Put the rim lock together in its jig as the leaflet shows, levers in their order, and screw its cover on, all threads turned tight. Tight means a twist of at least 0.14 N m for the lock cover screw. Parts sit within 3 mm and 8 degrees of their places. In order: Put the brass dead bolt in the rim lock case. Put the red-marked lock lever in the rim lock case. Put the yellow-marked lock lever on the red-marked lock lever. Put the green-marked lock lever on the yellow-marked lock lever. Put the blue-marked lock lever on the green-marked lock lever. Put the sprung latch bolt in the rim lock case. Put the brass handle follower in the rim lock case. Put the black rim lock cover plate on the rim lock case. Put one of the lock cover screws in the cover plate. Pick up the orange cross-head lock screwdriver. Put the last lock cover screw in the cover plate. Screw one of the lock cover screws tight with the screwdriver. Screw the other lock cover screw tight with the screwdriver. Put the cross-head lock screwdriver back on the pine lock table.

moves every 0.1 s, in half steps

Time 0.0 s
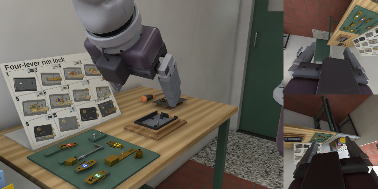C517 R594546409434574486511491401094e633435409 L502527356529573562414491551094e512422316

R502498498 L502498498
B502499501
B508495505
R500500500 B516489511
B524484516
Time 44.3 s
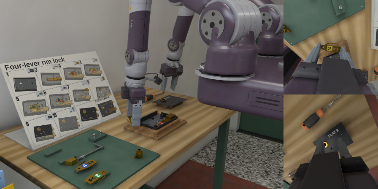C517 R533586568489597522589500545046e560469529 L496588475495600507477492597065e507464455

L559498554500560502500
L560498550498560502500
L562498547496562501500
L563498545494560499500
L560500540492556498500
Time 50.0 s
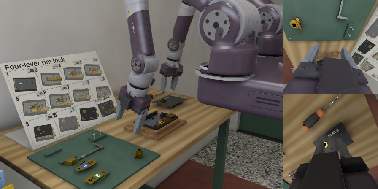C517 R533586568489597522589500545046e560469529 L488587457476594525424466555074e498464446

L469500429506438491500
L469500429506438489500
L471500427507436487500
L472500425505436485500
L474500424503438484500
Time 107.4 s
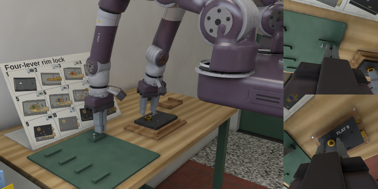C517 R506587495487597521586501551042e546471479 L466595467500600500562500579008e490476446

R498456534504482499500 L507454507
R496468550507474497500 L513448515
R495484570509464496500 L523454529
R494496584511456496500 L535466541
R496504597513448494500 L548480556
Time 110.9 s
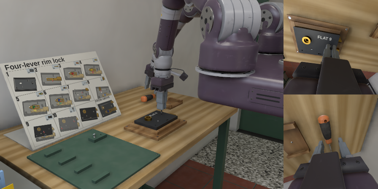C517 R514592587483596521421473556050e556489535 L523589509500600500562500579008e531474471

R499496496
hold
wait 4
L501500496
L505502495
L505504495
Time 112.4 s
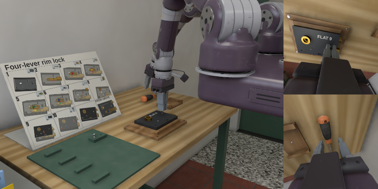C517 R514592587483596521421473556050e556489535 L524590509500600500562500579008e531475471

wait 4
L500500498
hold
hold
L503500496
hold
hold
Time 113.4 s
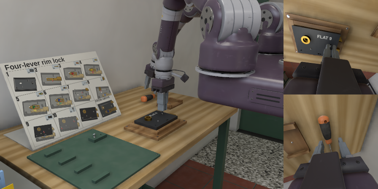C517 R514592587483596521421473556050e556489535 L524590509500600500562500579008e531475471

L501500496
L499500496
hold
hold
L498500498
hold
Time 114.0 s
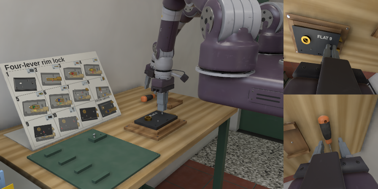C517 R514592587483596521421473556050e556489535 L524590508500600500562500579008e531475471

L500500498
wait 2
L501502496
L501504496
L500498498
hold
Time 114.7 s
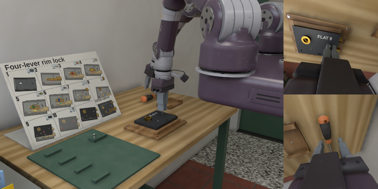C517 R514592587483596521421473556050e556489535 L524590508500600500562500579008e531475471

L500498498
hold
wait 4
L500498498
L502498498
hold
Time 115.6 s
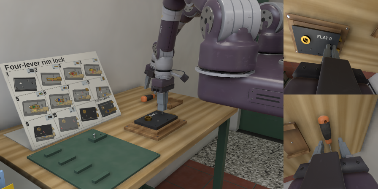C517 R514592587483596521421473556050e556489535 L524590509500600500562500579008e531475471

L503498496
L501498494
hold
L499498496
L496498497
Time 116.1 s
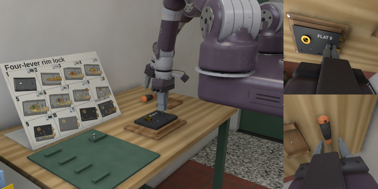C517 R514592587483596521421473556050e556489535 L524590508500600500562500579008e531474471

hold
L500498500
hold
L502498498
L503500496
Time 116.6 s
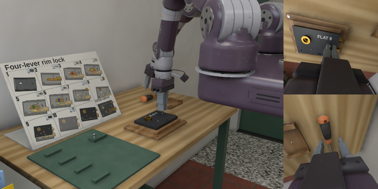C517 R514592587483596521421473556050e556489535 L524590509500600500562500579008e531475471

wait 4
L501502496
L501506496
L500498498
L501498496
hold
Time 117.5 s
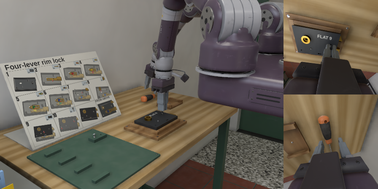C517 R514592587483596521421473556050e556489535 L524590508500600500562500579008e531475471

hold
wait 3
L500500498
L500502498
L500504498
hold
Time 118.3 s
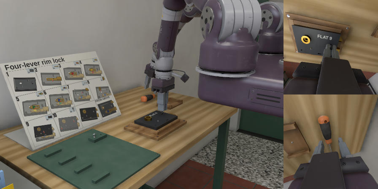C517 R514592587483596521421473556050e556489535 L524590508500600500562500579008e531475471

hold
hold
L501502496
hold
L499504496
hold
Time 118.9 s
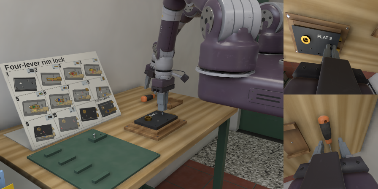C517 R514592587483596521421473556050e556489535 L524590508500600500562500579008e531475471

L498502498
L500502498
hold
L502504498
L505504497
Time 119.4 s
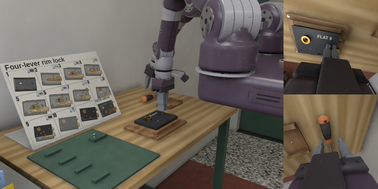C517 R514592587483596521421473556050e556489535 L524590508500600500562500579008e531475471

L505502495
hold
L502504492
L500504492
L498502489
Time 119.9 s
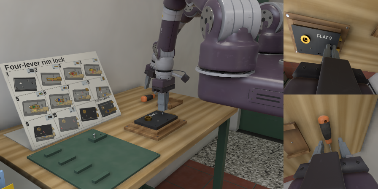C517 R514592587483596521421473556050e556489535 L524590508500600501562499579008e531474471

hold
L495504493
L494504497
L496502499
L498502502
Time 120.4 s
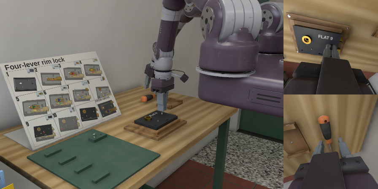C517 R514592587483596521421473556050e556489535 L523590508500600500562500579008e531474471

L498504502
L500504502
L504502503
hold
L504502501
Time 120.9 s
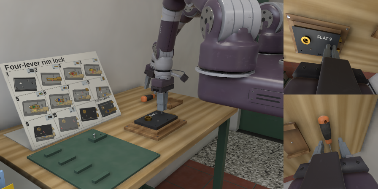C517 R514592587483596521421473556050e556489535 L523590509500600500562500579008e531475471

L506502499
hold
L505504497
L503502494
L501500496
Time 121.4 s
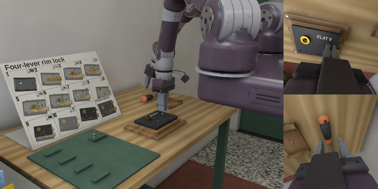C517 R514592587483596521421473556050e556489535 L524591509500600500562500579008e532475471

L499502496
hold
L499504496
hold
L501506496
hold
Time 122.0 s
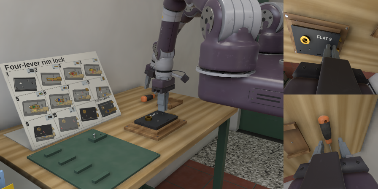C517 R514592587483596521421473556050e556489535 L524591509500600500562500579008e531475471

L501504496
L501502496
hold
hold
L499502494
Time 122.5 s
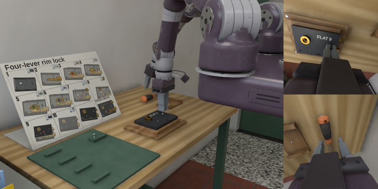C517 R514592587483596521421473556050e556489535 L524591509500600500562500579008e532475471

L499502496
L498504498
L500504498
L500502498
L502502500
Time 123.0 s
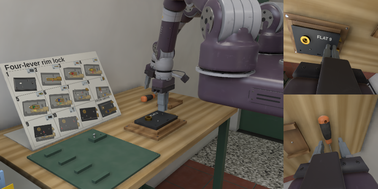C517 R514592587483596521421473556050e556489535 L524591509500600500562500579008e531475471

L504502499
hold
L503502496
L503502494
hold
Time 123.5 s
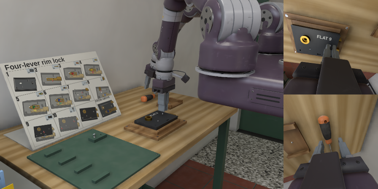C517 R514592587483596521421473556050e556489535 L525591509500600500562500579008e532475471

L501502494
L497502493
L498504491
L495504493
L495502495
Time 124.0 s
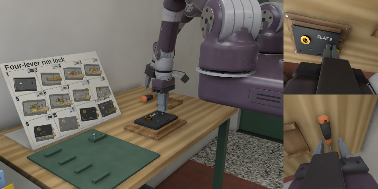C517 R514592587483596521421473556050e556489535 L524591509500600500562499579008e531475471

hold
L496504497
L498504500
L500502502
L502502502
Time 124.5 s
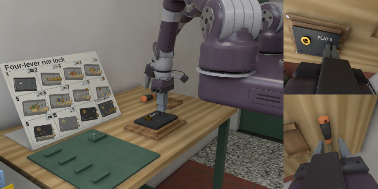C517 R514592587483596521421473556050e556489535 L524591509500600500562500579008e531476471

L504502503
L504502503
L506502503
L506502501
L506502499
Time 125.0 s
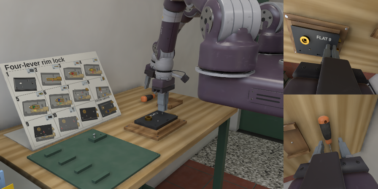C517 R514592587483596521421473556050e556489535 L524591509500600500562500579008e532476472

hold
L500502498
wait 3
L500500498
L501502496
L503502496
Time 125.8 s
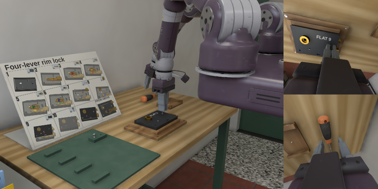C517 R514592587483596521421473556050e556489535 L524591509500600500562500579008e532476472

L503502494
L503502493
L503502493
hold
L500502492
